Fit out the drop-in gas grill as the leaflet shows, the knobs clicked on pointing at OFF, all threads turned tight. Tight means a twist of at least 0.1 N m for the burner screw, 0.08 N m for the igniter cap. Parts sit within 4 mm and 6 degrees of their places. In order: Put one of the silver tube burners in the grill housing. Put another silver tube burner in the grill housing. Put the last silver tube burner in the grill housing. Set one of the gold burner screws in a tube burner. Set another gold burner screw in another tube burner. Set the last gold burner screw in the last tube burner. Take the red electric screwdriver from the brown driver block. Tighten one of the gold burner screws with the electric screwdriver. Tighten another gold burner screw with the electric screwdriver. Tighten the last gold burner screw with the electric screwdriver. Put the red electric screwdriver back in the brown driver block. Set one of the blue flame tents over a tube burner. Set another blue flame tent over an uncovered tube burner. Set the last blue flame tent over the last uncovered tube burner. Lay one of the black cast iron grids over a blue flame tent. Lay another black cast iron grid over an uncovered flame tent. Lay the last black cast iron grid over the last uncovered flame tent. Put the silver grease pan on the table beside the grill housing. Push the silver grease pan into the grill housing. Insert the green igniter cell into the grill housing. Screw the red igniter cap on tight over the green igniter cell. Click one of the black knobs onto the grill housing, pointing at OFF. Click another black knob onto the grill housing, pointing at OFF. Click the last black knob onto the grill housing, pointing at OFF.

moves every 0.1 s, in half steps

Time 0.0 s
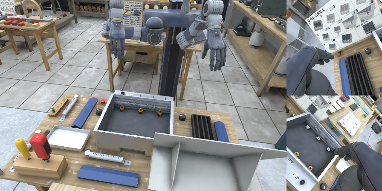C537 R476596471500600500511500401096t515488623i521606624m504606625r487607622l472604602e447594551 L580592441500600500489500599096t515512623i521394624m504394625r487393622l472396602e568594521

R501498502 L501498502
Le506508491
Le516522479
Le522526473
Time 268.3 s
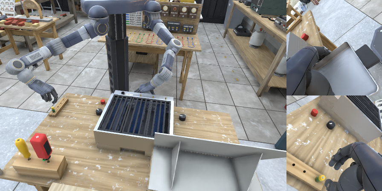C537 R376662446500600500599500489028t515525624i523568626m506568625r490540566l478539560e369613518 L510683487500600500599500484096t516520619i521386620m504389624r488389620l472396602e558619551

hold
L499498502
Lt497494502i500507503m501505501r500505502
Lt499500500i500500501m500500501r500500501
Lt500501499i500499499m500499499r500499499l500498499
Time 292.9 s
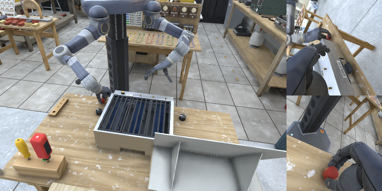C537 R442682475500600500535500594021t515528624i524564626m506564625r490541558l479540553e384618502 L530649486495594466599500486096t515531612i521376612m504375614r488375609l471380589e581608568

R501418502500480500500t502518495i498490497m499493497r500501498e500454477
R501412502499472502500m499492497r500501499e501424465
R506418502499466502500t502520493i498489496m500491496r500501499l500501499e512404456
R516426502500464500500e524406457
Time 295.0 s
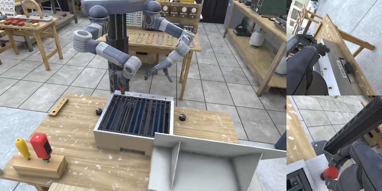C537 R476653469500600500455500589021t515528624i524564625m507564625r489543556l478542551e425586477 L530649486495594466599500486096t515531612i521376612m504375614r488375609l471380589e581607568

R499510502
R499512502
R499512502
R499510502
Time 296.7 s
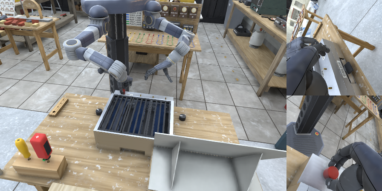C537 R476657469500600500531500595021t514529624i524564625m507564625r489543556l478542551e407600482 L530649486495594466599500486096t515531612i521376612m504375614r488375609l471380589e581607568

R498502501500610500500
R498502501500610500500e407512554
R497502503501608498500
R499502504499604498500e428490553
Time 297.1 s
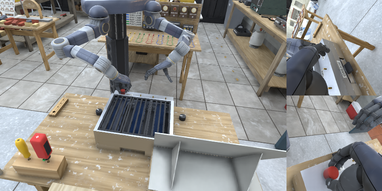C537 R476657469499600500586501551021t514529624i524564625m507564625r489543556l478542551e387603493 L530649486495594466599500486096t515531612i521376612m504375614r488375609l471380589e581607568

R499502502498598499500t504520494m499492497
R499502502500586500500
R499502504500574500500
R499502504500568500500
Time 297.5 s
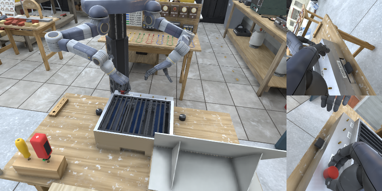C537 R476657469499600500598501478021t515529624i524565625m506564625r489543556l478542551e378596500 L530649486495594466599500486096t515531612i521376612m504375614r488375609l471380589e581607568

R499502504500566500500e498488501
R499502504500568500500
R499502504500568500500
R501504504500576500500
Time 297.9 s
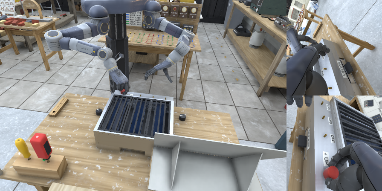C537 R476657469499600501575501433021t515529624i524565625m506564625r489543556l478542551e379596499 L530649486495594466599500486096t515531612i521376612m504375614r488375609l471380589e581607568

R501502504498588499500e553552464
R501502504498598499500
R501502502500604500500e600550444
R501502502500608500500
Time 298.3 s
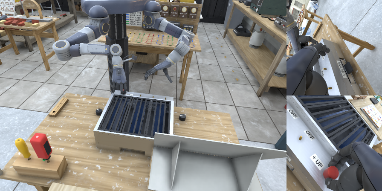C537 R476657469501600501512501401021t515529624i523565625m506564625r489543556l478542551e393608491 L530649486495594466599500486096t515531612i521376612m504375614r488375609l471380589e581607568

R501502502499610502500e621524449
R501502502501608502500e615478450
R501502502501608502500e603442455
R501502502499588502500e581434468
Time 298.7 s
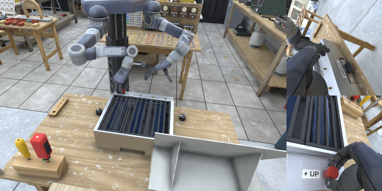C537 R476657469501600501436501423021t515529624i523565625m506564625r489543556l478542551e416605480 L530649486495594466599500486096t515531612i521376612m504375614r488375609l471380589e581607568

R501500502499546502500t502520494
R499500502
hold
R499500502500500500500
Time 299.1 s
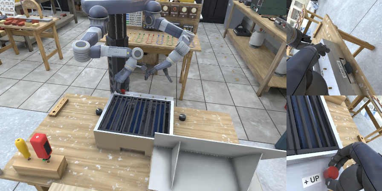C537 R476657469500600500422500438021t515529624i523565625m506564625r489543556l478542551e421600479 L530649486495594466599500486096t515531612i521376612m504375614r488375609l471380589e581607568

Rt501511497i499494499m500496499
Rt500501500i500499500m500499500
Rt500499500i500501500m500501500
Rt500497500i500502500m500502500
Rt500497500i500504500m500504500
Rt500493500i500507500m500507500r500499502l500499501
Rr500499504l501498503
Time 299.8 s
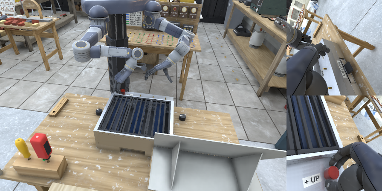C537 R476658469500600500422500438030t514524625i524570625m506569625r490542556l478542551e421601479 L530649486495594466599500486096t515531612i521376612m504375614r488375609l471380589e581607568

Rl501498506
Rt501499500i500501500r500499506l500499504
Rm501501500l500500502
Rr500499505l500500502e501492498
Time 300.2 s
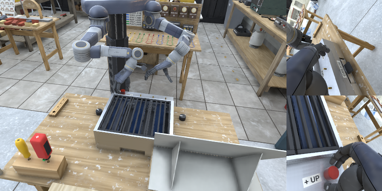C537 R476658469500600500422500438038t515520625i524573625m506573625r490541563l478540556e421601479 L530649486495594466599500486096t515531612i521376612m504375614r488375609l471380589e581607568

R499498502r500500502e503482497
R499492502r500500502e503478497
R499482502l501500501e503476497
R499482502500480500500l501500501e490460497
